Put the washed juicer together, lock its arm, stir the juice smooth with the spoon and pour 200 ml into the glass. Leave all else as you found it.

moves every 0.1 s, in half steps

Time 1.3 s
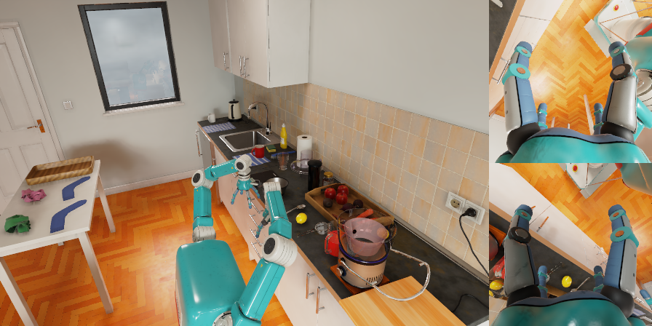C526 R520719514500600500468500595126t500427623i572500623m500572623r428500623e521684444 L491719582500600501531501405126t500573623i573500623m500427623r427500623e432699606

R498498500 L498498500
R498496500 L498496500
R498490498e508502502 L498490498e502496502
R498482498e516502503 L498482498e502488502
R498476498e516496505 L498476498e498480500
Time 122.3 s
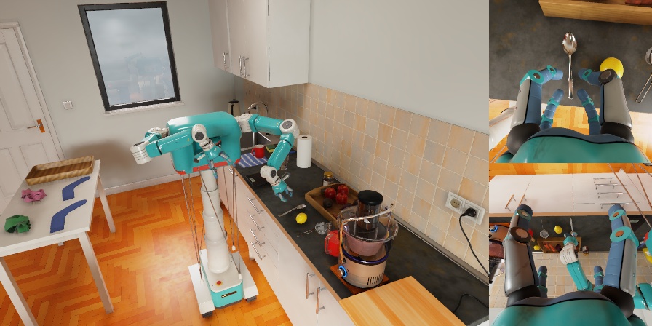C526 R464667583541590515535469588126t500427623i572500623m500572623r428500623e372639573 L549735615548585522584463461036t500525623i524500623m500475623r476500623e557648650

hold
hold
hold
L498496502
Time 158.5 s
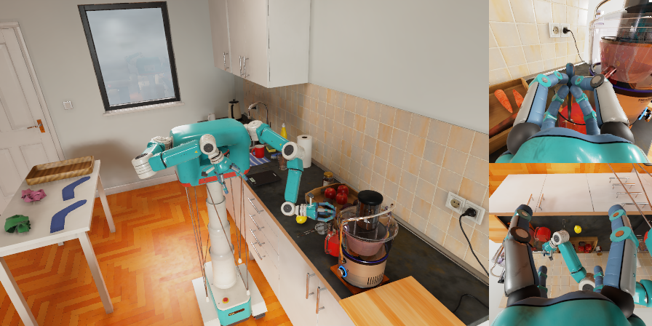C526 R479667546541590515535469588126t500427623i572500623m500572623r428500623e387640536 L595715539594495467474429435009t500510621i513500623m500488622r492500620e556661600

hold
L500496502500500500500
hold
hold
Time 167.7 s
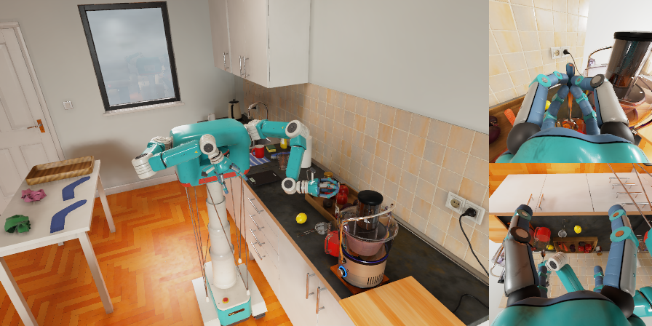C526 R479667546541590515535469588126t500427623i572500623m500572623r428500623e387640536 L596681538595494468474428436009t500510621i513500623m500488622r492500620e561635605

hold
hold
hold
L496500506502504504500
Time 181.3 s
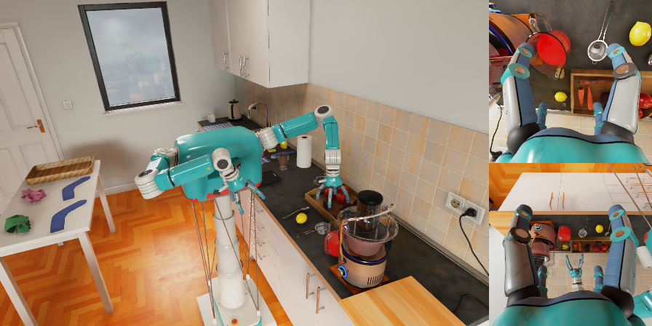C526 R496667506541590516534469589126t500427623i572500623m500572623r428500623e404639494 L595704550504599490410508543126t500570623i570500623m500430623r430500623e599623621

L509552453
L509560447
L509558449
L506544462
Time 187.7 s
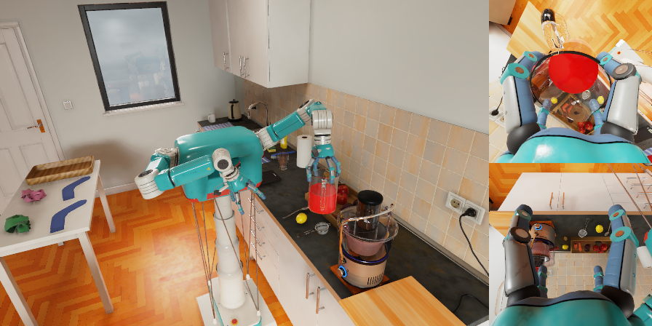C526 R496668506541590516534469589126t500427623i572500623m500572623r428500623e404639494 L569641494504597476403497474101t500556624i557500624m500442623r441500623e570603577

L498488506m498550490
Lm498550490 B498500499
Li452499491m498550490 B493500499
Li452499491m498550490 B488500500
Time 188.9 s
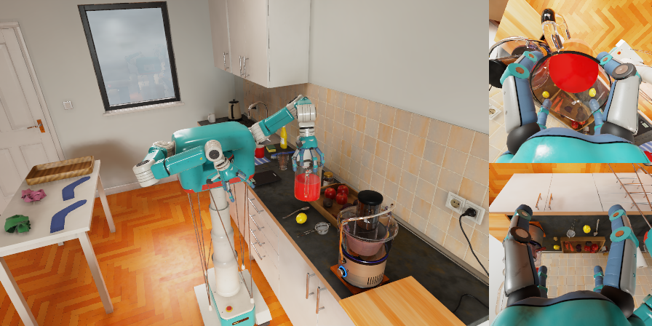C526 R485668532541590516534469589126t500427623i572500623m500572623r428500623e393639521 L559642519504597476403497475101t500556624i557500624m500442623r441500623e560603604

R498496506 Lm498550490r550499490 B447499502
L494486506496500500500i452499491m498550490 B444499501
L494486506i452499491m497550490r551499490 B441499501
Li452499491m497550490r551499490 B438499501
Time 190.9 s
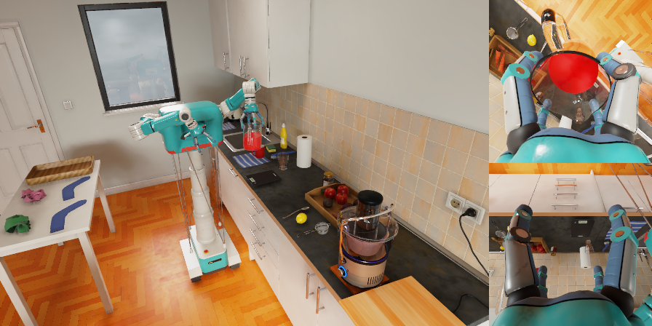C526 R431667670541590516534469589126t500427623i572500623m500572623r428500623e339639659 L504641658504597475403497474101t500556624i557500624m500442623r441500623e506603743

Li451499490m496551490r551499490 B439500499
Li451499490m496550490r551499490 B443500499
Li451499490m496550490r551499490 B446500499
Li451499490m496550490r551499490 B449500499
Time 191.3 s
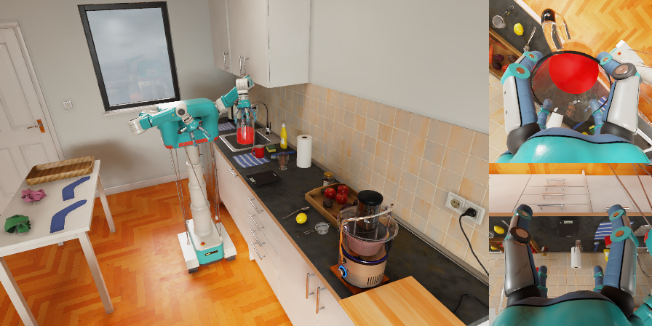C526 R421667694541590516534469589126t500427623i572500623m500572623r428500623e330639683 L495641682504597475403497474101t500556624i557500624m500442623r441500623e496603766

Li451499490m496550490r551499490 B453500499
Li451499490m496550490r551499490 B457500499
Li451499490m496551490r551499490 B461500500
Li452499490m496551490r551499490 B466500500
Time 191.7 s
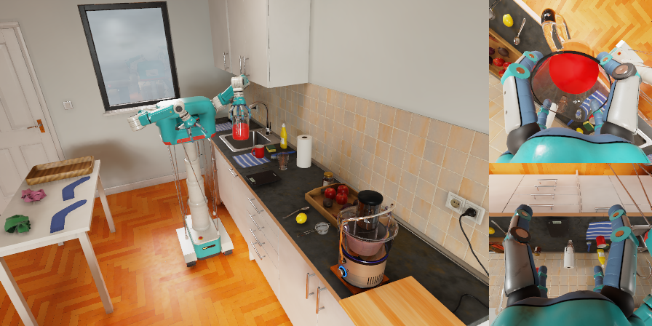C526 R414667713541590516534469589126t500427623i572500623m500572623r428500623e323639701 L487641700504597475403497475101t500556624i557500624m500442623r441500623e489603784

Li452499490m496551490r551499490 B471500500
Li452499490m496551490r551499490 B475500500
Li452499490m496551490r551499490 B479500499
Li452499490m496551490r551499490 B485500499
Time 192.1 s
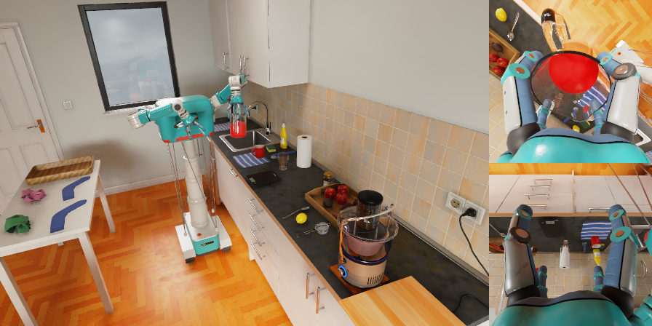C526 R410667723541590516534469589126t500427623i572500623m500572623r428500623e318639712 L483641711504597475403497475101t500556624i557500624m500442623r441500623e485603795

Li452499491m496551490 B490500500
Li452499491m496551490r551499490
Li452499491m496551490r551499490
Li452499491m496551490r551499490
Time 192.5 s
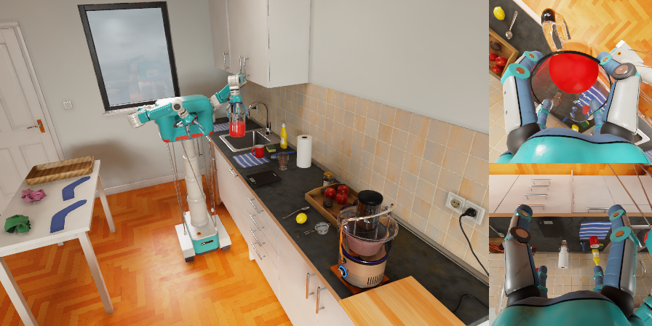C526 R409667725541590516534469589126t500427623i572500623m500572623r428500623e317639714 L482641713504597475403497475101t500556624i557500624m500442623r441500623e484603797

Li452499491m496551490r551499490
Li452499491m496551490r551499490
Li452499491m496551490r551499490
Li452499491m496551490r551499490
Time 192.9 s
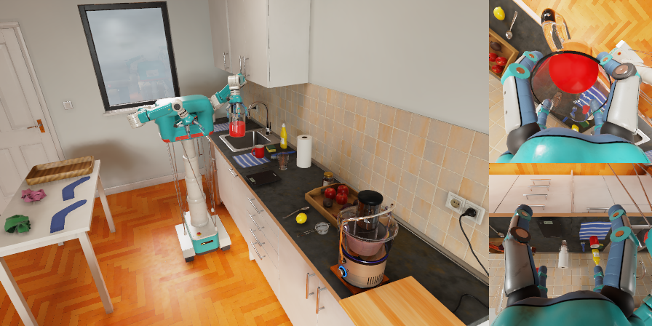C526 R409667725541590516534469589126t500427623i572500623m500572623r428500623e317639714 L482641713504597475403497475101t500556624i557500624m500442623r441500623e484603797

Li452499491m496551490r551499490
Li452499491m496551490r551499490
Li452499491m496551490r551499490
Li452499491m496551490r551499490 B500500500
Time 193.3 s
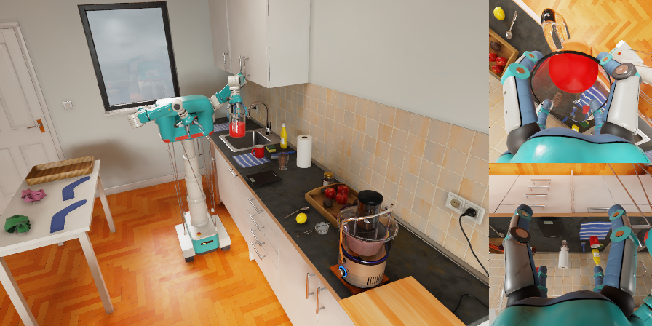C526 R409667725541590516534469589126t500427623i572500623m500572623r428500623e317639714 L482642713504597475403497475101t500556624i557500624m500442623r441500623e484603797

R498502504e504516500 L496494506i452499491m496551490r551499490e506512498
R498514504e508546498 L498508504t499474498i452499491m496551490r551499490e512536495
R498530504e512570497 L500526504t499474498i452499491m496551490r551499490e516558493
R498544502e512580497 L500536504t499474498i452499491m496551490r551499490e515570491
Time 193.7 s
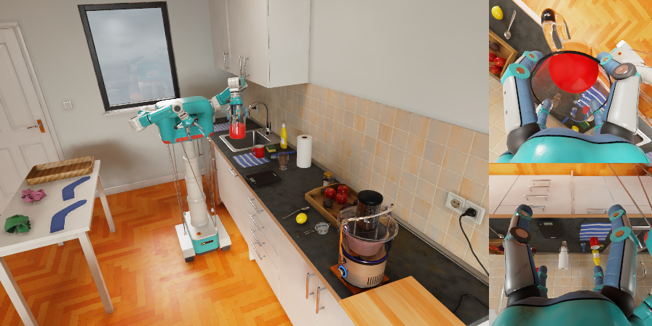C526 R409672725541590516534469589126t500427623i572500623m500572623r428500623e319648714 L482646713504597475403497475101t500556624i557500624m500442623r441500623e486610796

R498550504e512582499 L498544506t499474498i452499491m495551490r551499490e516572493
R496552506e510580499 L496544506t499474498i452499491m495551490r551499490e516570493
R496546504e508570500 L496538508498500502500t499474498i452499491m495551490r551499490e510564493
R498538504e510562501 L496530506t499474498i452499491m495551490r551499490e506560492
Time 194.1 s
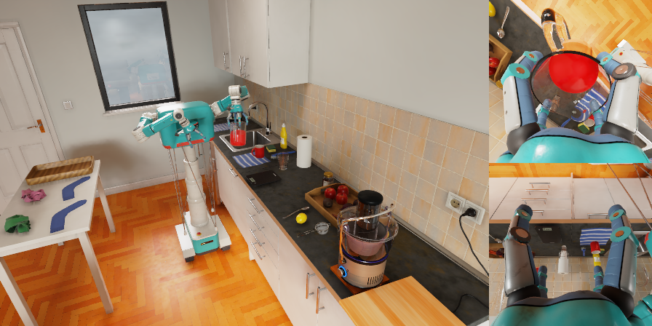C526 R409683725541590516534469589126t500427623i572500623m500572623r428500623e321665713 L482658713504597475403497475101t500556624i557500624m500442623r441500623e490626795

R498528504e512554501 L496520506t499474498i452499491m495551490r551499490e501556490
R498514504e510538501 L496508504t499474498i452499491m495551490r551499490e503544490
Re508520502 L498492504498500500500t499474498i452499491m495551490r551499490
Lt499474498i452499491m495551490r551499490
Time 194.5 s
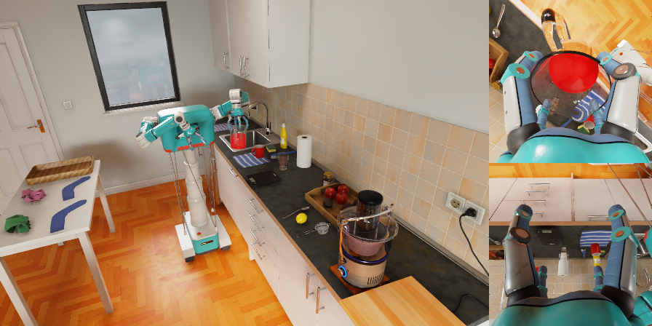C526 R409688725541590516534469589126t500427623i572500623m500572623r428500623e323674714 L483662713504597475403497475101t500556624i557500624m500442623r441500623e490635793

Lt499474498i452499491m495551490r551499490
Lt499474498i452499491m495551490r551499490
Li453499491m495551490r551499490
L506498508i453499491m495551490r552499490
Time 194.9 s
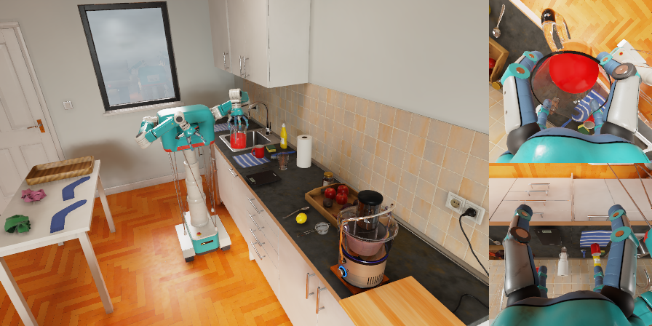C526 R409688725541590516534469589126t500427623i572500623m500572623r428500623e323674714 L482662713504597475403497475101t500556624i557500624m500442623r441500623e490635793

L523506515i453499491m495551490r552499490
L545520521i453499491m495551490r552499490
L568534526i453499491m495551490r552499490
L578542529t499475498i453499491m495551490r552499490
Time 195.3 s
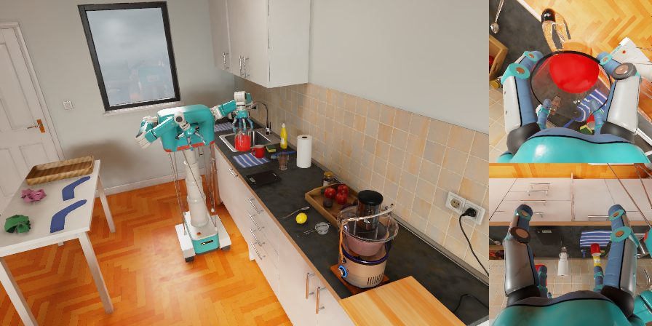C526 R409688725541590516534469589126t500427623i572500623m500572623r428500623e323674714 L492668716503597475403497475101t500556624i557500624m500442623r441500623e496639798

L580544531t499475498m495551490r552499490
L576542530t499475498m495551490r552499490
L576542530498498498500t499475498m495551490r552499490
L578542529t499475498m495551490r552499490
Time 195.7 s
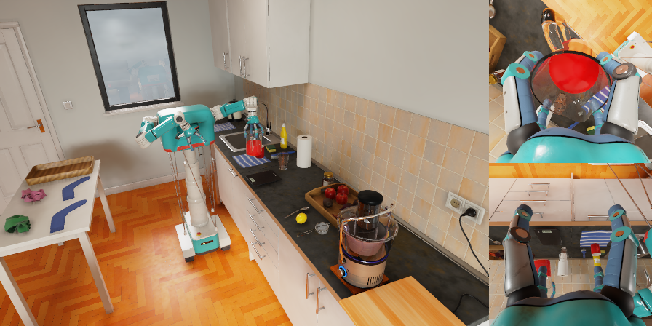C526 R409688725541590516534469589126t500427623i572500623m500572623r428500623e323674714 L510681722504597475403497474101t500556624i557500624m500442623r441500623e504646805

L580542531t499475498m495551490r552499490
L578542531496500500500t499475498m495551490r552499490
L576542530t499475498m495551490r552499490
L576542530t499475498m495551490r552499490
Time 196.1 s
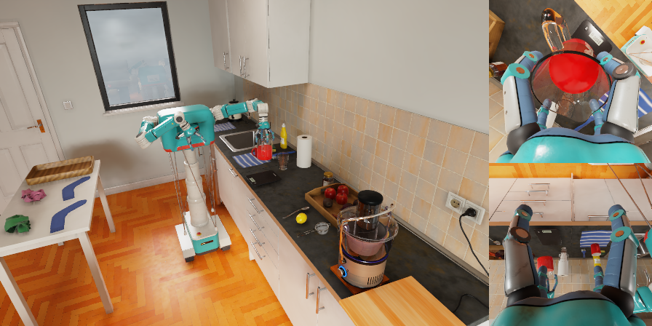C526 R409688725541590516534469589126t500427623i572500623m500572623r428500623e323674714 L528693728504597475403497474101t500556624i557500624m500442623r441500623e509652811

L578540529t499475498m495551490r552499490
L578542531t499475498m495551490r552499490
L576542530498498500500t499475498m495551490r552499490
L564534526t499475498m495551490r552499490
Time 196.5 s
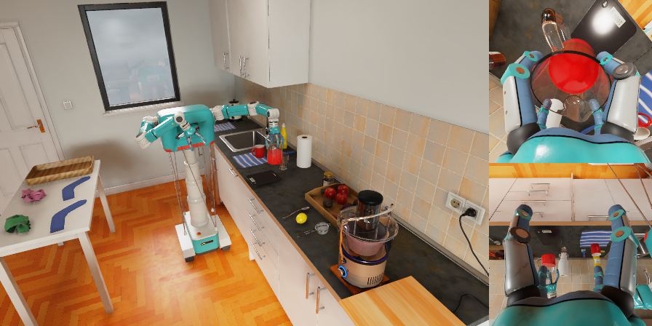C526 R409688725541590516534469589126t500427623i572500623m500572623r428500623e323674714 L546705734504597475403497474101t500556624i557500624m500442623r441500623e511659811

L547522519t499475498m495551490r552499490
L525508513t499475498m495551490r552499490
Lt499475498m495551490
Lt499475498m495551490
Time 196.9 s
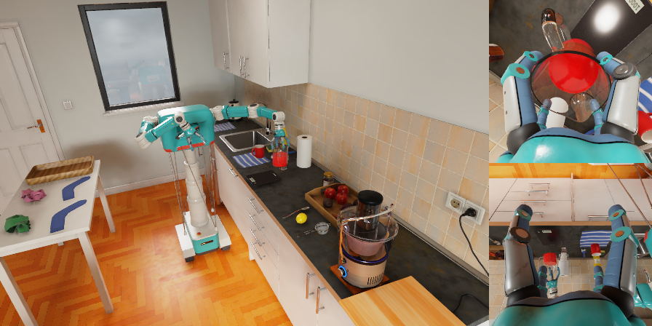C526 R409688725541590516534469589126t500427623i572500623m500572623r428500623e323674714 L553710736504597475404497474101t500556624i557500624m500442623r441500623e510662810

Lt499475498m495551490
Lt499475498m494551490
Lt499475498m494551490
Lt499475498m494551490
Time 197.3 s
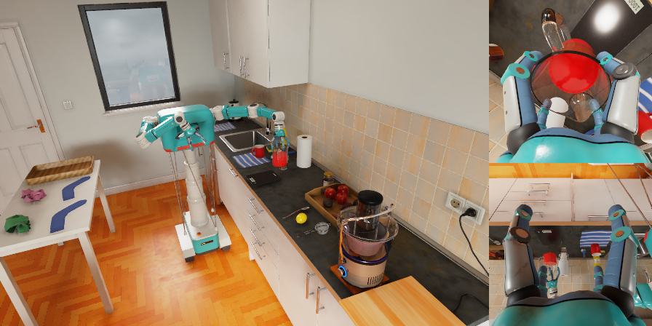C526 R409688725541590516534469589126t500427623i572500623m500572623r428500623e323674714 L553710736504597476404497474101t500556624i557500624m500442623r441500623e510662810

L496484504t499475498i453499492m494551490
Lt499475498m494552490
Lt499475498m494552490
Lt499475498m494552490
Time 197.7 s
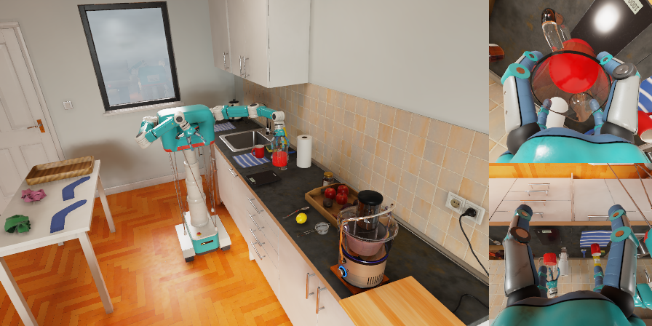C526 R409688725541590516534469589126t500427623i572500623m500572623r428500623e323674714 L553709736504597475404498474101t500556624i557500624m500442623r441500623e510662810

Lt499475498m494552489
L496488504496500500500t499475498m494552489
L498490506490500501500t499475498m494551489
L500494508484500503500t499475498m494551490
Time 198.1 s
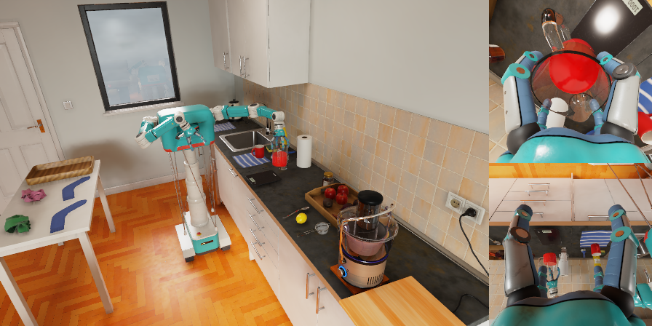C526 R409688725541590516534469589126t500427623i572500623m500572623r428500623e323674714 L553709736504596473404497474101t500556624i557500624m500442624r441500623e511662812

L503496512474500506500t499475498m494552489
L505498512468500508500t499475498m494552489
L507498514464500508500t499475498m494552489e520510561
L505498514466500508500t499475498m494552489e514506559
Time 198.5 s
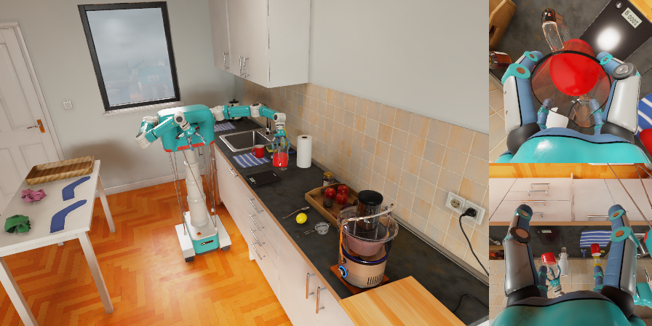C526 R409688725541590516534469589126t500427623i572500623m500572623r428500623e323674714 L554712738499589454404487476101t500556624i557500624m500442624r441500623e515664823

L503496512472498506500t499475498i454499492m494551489
L501494510480498503500t499475498m494551489
L498490506488500503500t499475498m494552489
Lt499475498m494552489
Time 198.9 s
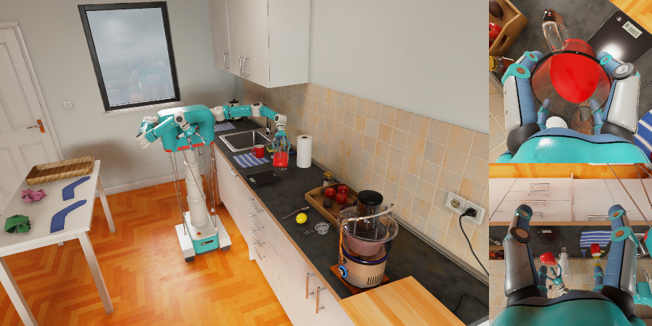C526 R409688725541590516534469589126t500427623i572500623m500572623r428500623e323674714 L554713739497582443404481478101t500556624i557500624m500442623r441500623e516666830

Lt499475498m494551489
L498488504496500500500t499475498m494551489
Lt499475498m494552489
Lt499475498m494552489
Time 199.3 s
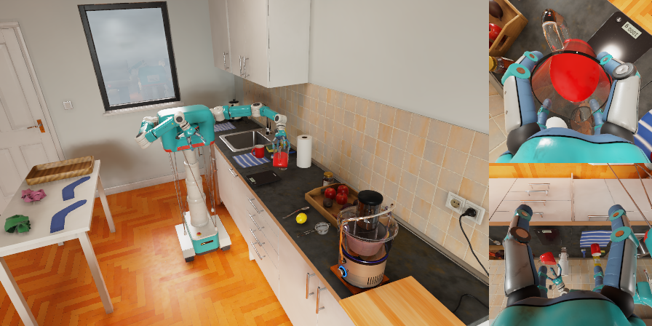C526 R409688725541590516534469589126t500427623i572500623m500572623r428500623e323674714 L554713739496582443404480478101t500556624i557500624m500442623r441500623e516666830

Lt499475498m493551489
Lt499475498m493551489
L496488504494500500500t499475498m493552489
Lt499475498m493552489
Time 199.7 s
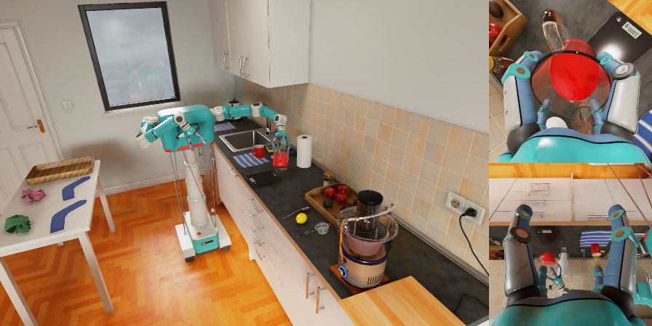C526 R409688725541590516534469589126t500427623i572500623m500572623r428500623e323674714 L554713739496582443404480478101t500556624i557500624m500442623r441500623e517666830

Lt499475498m493551489
Lt499475498m493551489
Lt499475498m493552489
Lt499475498m493552489
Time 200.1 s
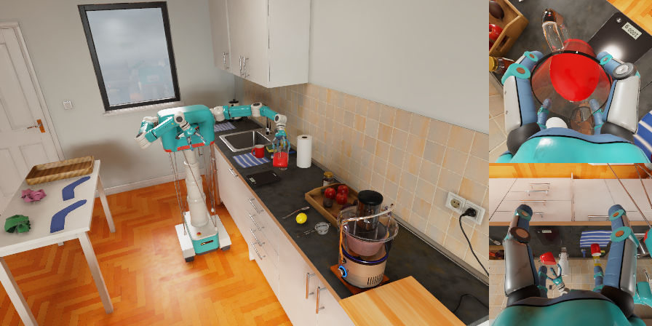C526 R409688725541590516534469589126t500427623i572500623m500572623r428500623e323674714 L554713739496582443404480478101t500556624i557500624m500442623r441500623e517666830

Lt499475498m493551489
Lt499475498m493551489
Lt499475498m493552489
Lt499475498i455500492m493552489
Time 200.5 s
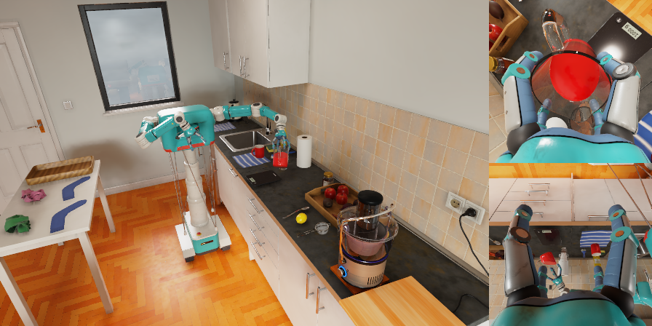C526 R409688725541590516534469589126t500427623i572500623m500572623r428500623e323674714 L554713739496582443404480478101t500556624i557500624m500442623r441500623e517666830

L501498514488500503500t499475498m493551489
L508514534476500505500t499475498m493551489
L513522547466500508500t499475498m493552489
L513514545462498508500t499475498m493552489r553500490
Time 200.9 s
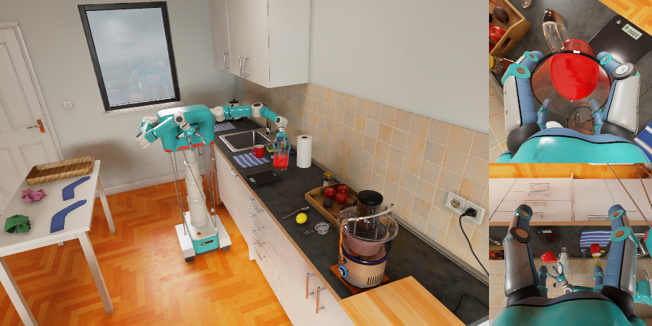C526 R409688725541590516534469589126t500427623i572500623m500572623r428500623e323674714 L556717744493574433405474481101t500556624i557500624m500442623r441500623e518669839

L508502532468498506500t499475498m493552489
L501494518476500505500t499475498m493551489
L498490508484500505500t499475498m493552489
L500488504490500503500t499475498m493552489
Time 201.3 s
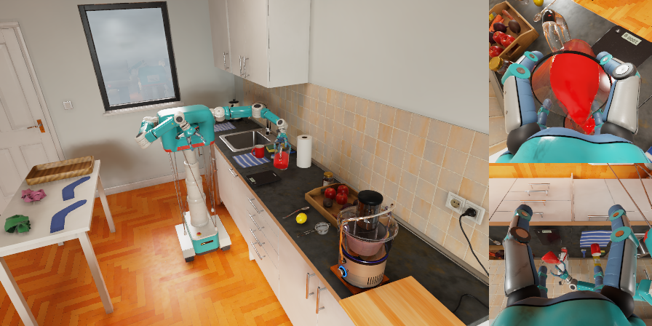C526 R409688725541590516534469589126t500427623i572500623m500572623r428500623e323674714 L557719748491562422406468485101t500556624i557500624m500442623r441500623e518672845

L498486504492500500500t499475498m492552489
L496490504492500500500t499475498m492552489
L496490504492500502500t499475498m492552489
L496488504492500502500t499475498m492552489
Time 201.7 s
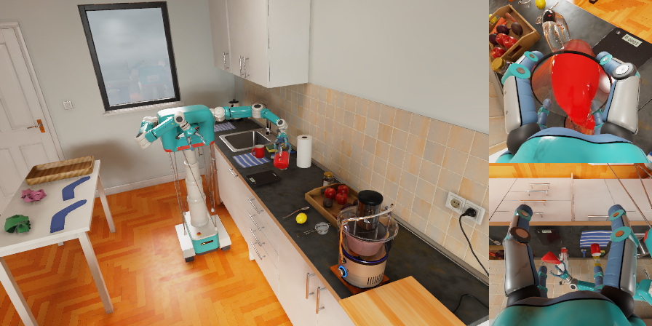C526 R409688725541590516534469589126t500427623i572500623m500572623r428500623e323674714 L557719748491560421406467486101t500556624i557500624m500442623r441500623e518673846

Lt499475498m492552489
L498488506492500500500t499475498m492552489
Lt499475498m492552489
L498488504492500502500t499475498m492552489
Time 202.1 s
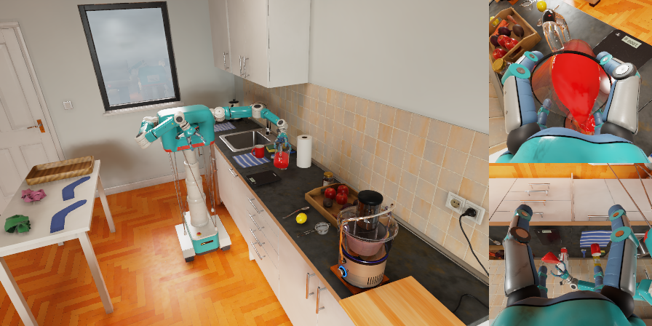C526 R409688725541590516534469589126t500427623i572500623m500572623r428500623e323674714 L557719748491559420406467487101t500556624i557500624m500442623r441500623e518673847

Lt499475498m492552489
L498490504492500500500t499475498m492552489
Lt499475498i456500493m492552489
Lt499475498m492552489
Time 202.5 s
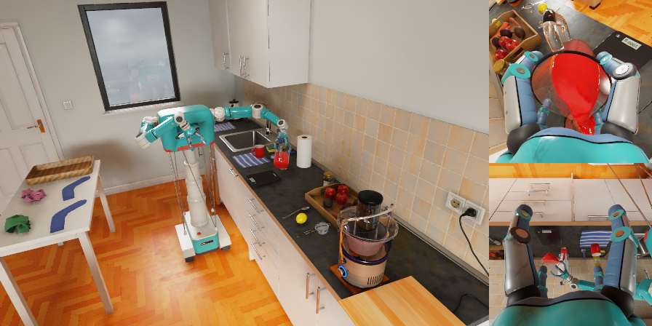C526 R409688725541590516534469589126t500427623i572500623m500572623r428500623e323674714 L557719748490557419407467488101t500556624i557500624m500442623r441500623e518674847

L498488504492500502500t499475498m492552489
Lt499475498m492552489
Lt499475498m492552489
L496488504492500500500t499475498m492552489
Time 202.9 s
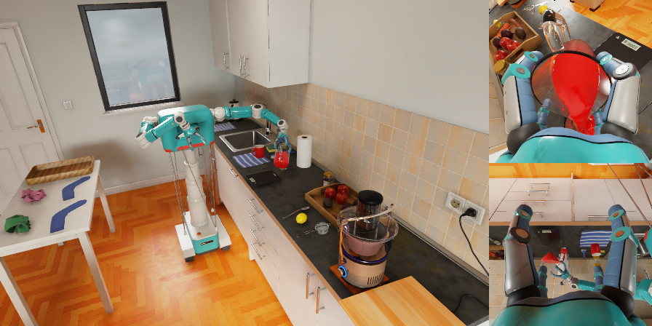C526 R409688725541590516534469589126t500427623i572500623m500572623r428500623e323674714 L557718748490556418407466488101t500556624i557500624m500442623r441500623e518674847

Lt499475498m492552489
Lt499475498m492552489
L498490506494500502500t499475498m492552489
L498490506492500502500t499475498m492552489
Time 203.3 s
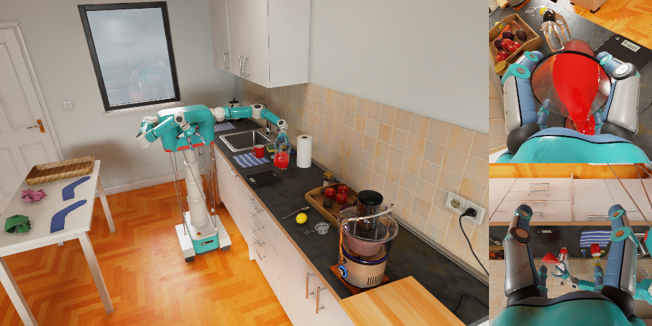C526 R409688725541590516534469589126t500427623i572500623m500572623r428500623e323674714 L557718748490555417407465489101t500556624i557500624m500442623r441500623e518674848

Lt499475498m491552489
Lt499475498m491552489
L498488502492500500500t499475498m491552489
Lt499475498m491552489
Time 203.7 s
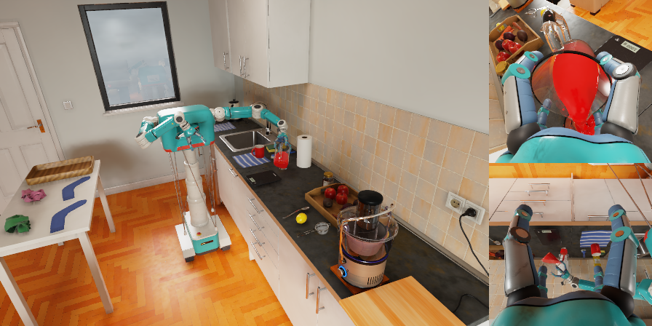C526 R409688725541590516534469589126t500427623i572500623m500572623r428500623e323674714 L557718749489553416407465489101t500556624i557500624m500442623r441500623e518675848

L498490506t499475498m491552489
L498492506494500502500t499475498m491552489
L498490504t499475498m491552489
L498490504492500500500t499475498i457500493m491552489
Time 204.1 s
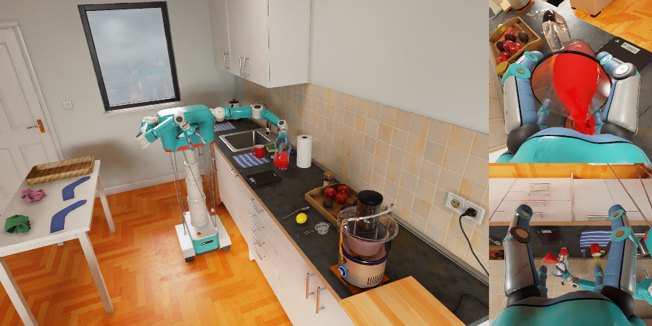C526 R409688725541590516534469589126t500427623i572500623m500572623r428500623e323674714 L557718749489552416407464489101t500556624i557500624m500442623r441500623e517675849

Lt499475498m491552489
Lt499475498m491552489
L496488504494500502500t499475498m491552489
L496490504492500502500t499475498m491552489
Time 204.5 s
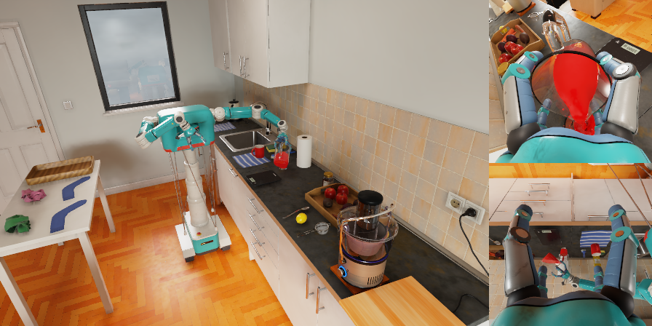C526 R409688725541590516534469589126t500427623i572500623m500572623r428500623e323674714 L557717749489551415407464490101t500556624i557500624m500442623r441500623e517675849

L496492500500500500500t499475498m491552489
L496496494512500497500t499475498m491552489r554500489
L493494488522500495500t499475498m491552489
L491494489524500493500t499475498m491552489
